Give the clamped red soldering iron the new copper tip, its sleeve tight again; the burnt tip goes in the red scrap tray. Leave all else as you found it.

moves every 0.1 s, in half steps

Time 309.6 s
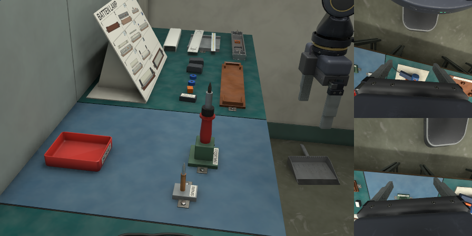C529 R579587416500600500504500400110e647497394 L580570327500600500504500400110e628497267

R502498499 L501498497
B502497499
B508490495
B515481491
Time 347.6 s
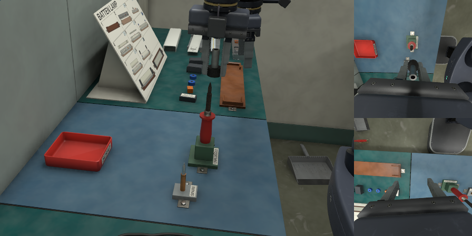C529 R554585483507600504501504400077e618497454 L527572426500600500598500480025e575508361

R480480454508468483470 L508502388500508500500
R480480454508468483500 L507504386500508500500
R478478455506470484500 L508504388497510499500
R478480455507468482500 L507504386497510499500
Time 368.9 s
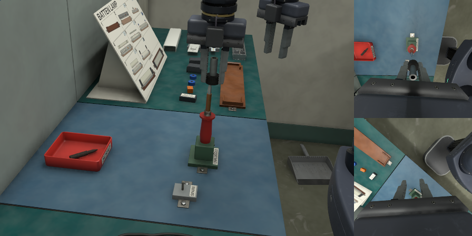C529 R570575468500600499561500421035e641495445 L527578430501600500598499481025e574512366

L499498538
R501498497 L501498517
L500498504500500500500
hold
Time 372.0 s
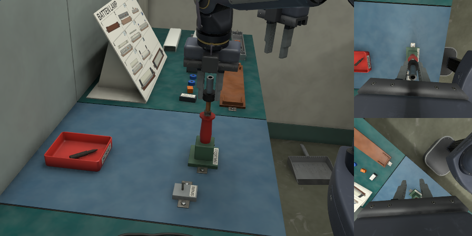C529 R570575468500600500561500421035e642495445 L527590434503599514598500482025e571512364

L502502499480500504500
L503502501482500503500
L502504499490500502500
L503506497496500502500
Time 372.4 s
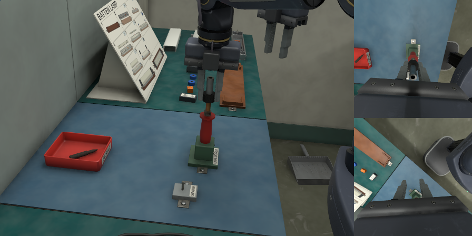C529 R570575468500600500561500421035e642495445 L527591434501600503598500482025e572516370

L503508497498500501500
hold
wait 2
L501508497498500501500
L500518496496500500500
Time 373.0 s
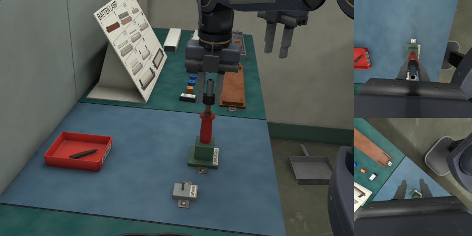C529 R570575468500600500561500421035e642495445 L527592434500600502598500482025e572516371

L500526496496500500500
L500532496
L502538495
L499520498
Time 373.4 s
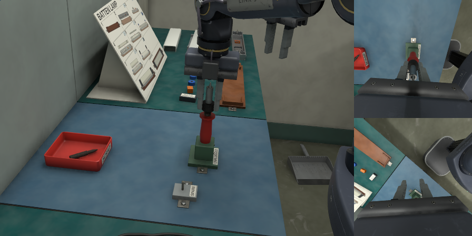C529 R570575468500600500561500421035e641495445 L527596434500600500598500482025e571518372

L503506497
L503504497
L501502497
hold
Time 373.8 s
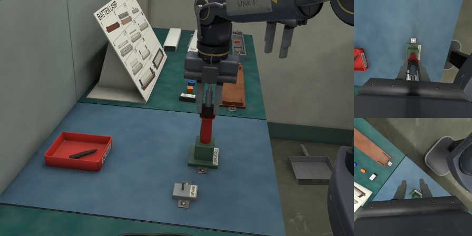C529 R570575468500600500561500421035e642495445 L527598434500600501598500482025e571518372

hold
L501500497500544500500
L501500497500586500500
L501500497500606500500
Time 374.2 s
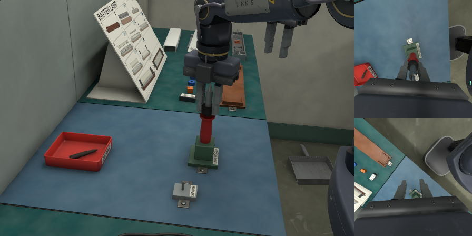C529 R570575468500600500561500421035e642495445 L527598434500600500584500445025e569518371

L501500497500606500500
L501500497500606500500
L501500497501606502500
L501500497501606502500
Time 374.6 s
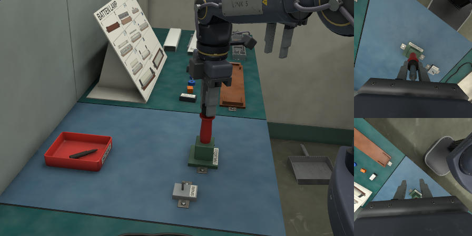C529 R570575468500600500561500421035e642495445 L527598434500600500521500402025e565519368

L503500497500606500500
L503500497500606500500
L503500497500604500500
L503500497500606500500
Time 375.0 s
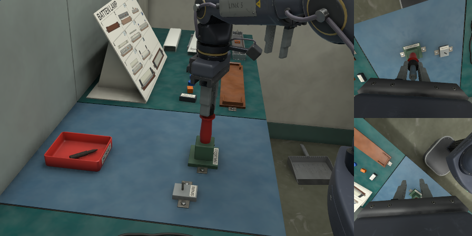C529 R570575468500600500561500421035e642495445 L527598434500600500455500411025e561521366

L503500497500606500500
L503500497500608500500
L503500497500606500500e475514487
L503500497500606500500
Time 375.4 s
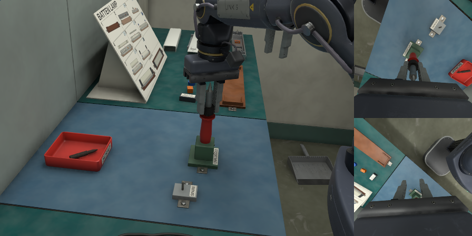C529 R570575468500600500561500421035e642495445 L527598434500600500402500478025e556523363

L503500497500606500500
L503500497500606500500
L503500497500608500500
L503500497500608500500
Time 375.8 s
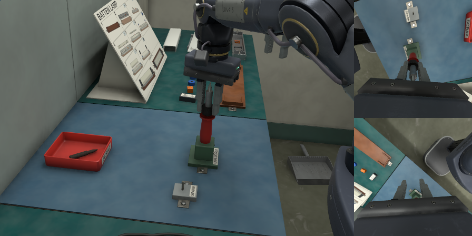C529 R570575468500600500561500421035e642495445 L527598434499600500415500553025e553525361

L503500497500606500500
L503500497500608500500
L501500497499608498500
L501500497499606498500
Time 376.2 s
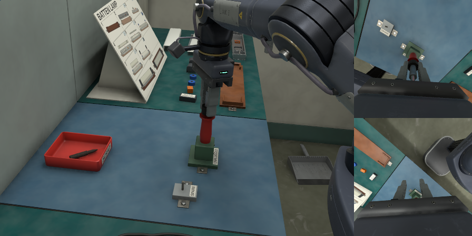C529 R570575468500600500561500421035e642495445 L527598434500600500477500597025e549528360

L501500497500606500500
L501500497500606500500
L501500497500604500500e482522495
L501500497500606500500
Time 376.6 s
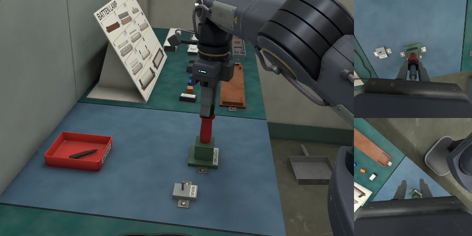C529 R570575468500600500561500421035e642495445 L527598434500600500552500586025e546531358

L501500497500600500511
L501500497500564500500
L501500497500524500500
hold
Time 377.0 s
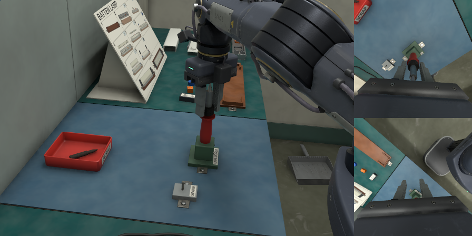C529 R570575468500600500561500421035e642496445 L527599434500600500580500560036e544533357

L503498497500500500500
hold
hold
L502498499
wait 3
L501498497500454500500
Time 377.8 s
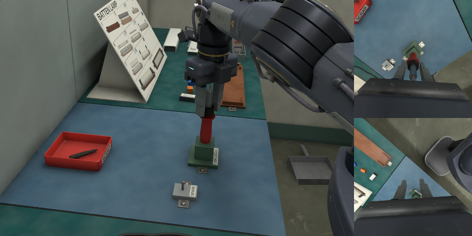C529 R570575468500600500561500421035e642496445 L527599434500600500580500560036e544533357

L501498497500406500500
L502498499500384500500
L502498499500384500500
L501498497500384500500
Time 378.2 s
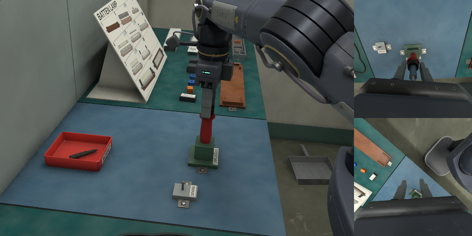C529 R570575468500600500561500421035e642496445 L527599434500600500518500598036e547530359

L501498497500384500500e511488506
L503498497500386500500
L501498497500384500500
L502498499500384500500
